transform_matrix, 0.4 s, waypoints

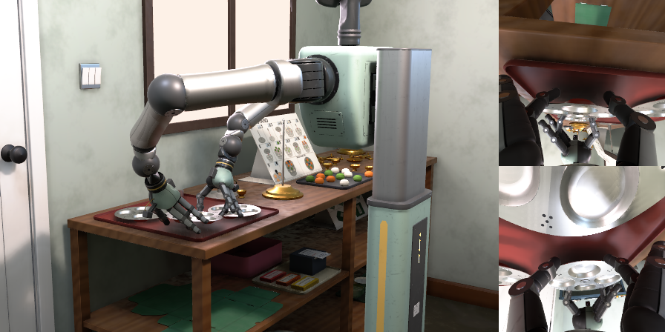R 481 88 38, -3 51 -86, -100 0 3, 68, tips 0 -43 145, 23 101 131, 0 42 146, -23 101 131. L 484 251 37, -1 -53 -85, 100 -1 -1, 67, tips 0 44 145, 23 -100 131, 0 -41 147, -23 -96 135. Base. Camera -714 1645 532, 55 -82 -17, -83 -56 0
right matrix: -0.013 -1.000 -0.028 0.481 -0.857 -0.003 0.514 0.088 -0.514 0.030 -0.857 0.038; gripper: 0.068; thumb: 0.000 -0.043 0.145; index: 0.023 0.101 0.131; middle: 0.000 0.042 0.146; ring: -0.023 0.101 0.131
left matrix: -0.001 1.000 -0.013 0.484 0.848 -0.006 -0.530 0.251 -0.530 -0.011 -0.848 0.037; gripper: 0.067; thumb: 0.000 0.044 0.145; index: 0.023 -0.100 0.131; middle: 0.000 -0.041 0.147; ring: -0.023 -0.096 0.135
base: 0.000 0.000 0.000

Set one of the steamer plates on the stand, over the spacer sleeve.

right matrix: -0.012 -1.000 -0.027 0.490 -0.884 -0.002 0.468 0.084 -0.468 0.030 -0.883 0.091; gripper: 0.064; middle: 0.000 0.040 0.146
left matrix: 0.003 1.000 -0.019 0.491 0.879 -0.011 -0.477 0.242 -0.477 -0.016 -0.879 0.090; gripper: 0.064; thumb: 0.000 0.043 0.145; middle: 0.000 -0.040 0.147; ring: -0.023 -0.101 0.131
